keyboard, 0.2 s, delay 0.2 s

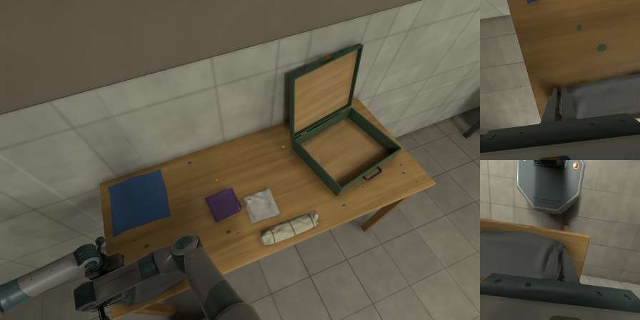R -508 1154 79, 5 100 3, -93 6 -36, 9. L -543 1153 170, 8 99 -8, 93 -5 36, 8. Base. Camera 1168, -3 84 54, 100 4 0

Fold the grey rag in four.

R> x3 L> x3
